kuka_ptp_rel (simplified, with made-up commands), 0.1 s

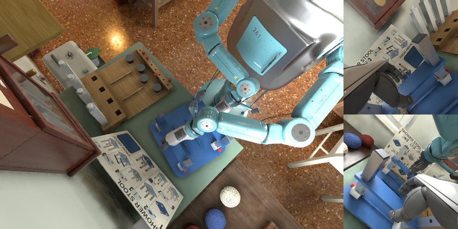R joints 77 -12 -92 80 34 -94 94, 448 136 926, 0 -3 -100, 100 -5 0, 52, tips 15 13 124, 21 80 125, 4 80 126. L joints 77 24 -80 73 43 -60 51, 644 123 923, 3 0 -100, -99 10 -3, 53, tips 15 -13 125, 21 -80 125, 4 -80 125. Torso joints 331. Base. Camera 781 220 1732, -23 -23 -95, -83 55 7

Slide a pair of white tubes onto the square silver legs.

R: PTP_REL {A1 1.09, A2 1.51, A3 1.68, A4 2.39, A5 1.83, A6 0.01, A7 -2.60}
R: GRIP(52.5)
L: PTP_REL {A1 1.40, A2 -0.41, A3 0.21, A4 -0.99, A5 3.08, A6 -0.56, A7 -4.83}
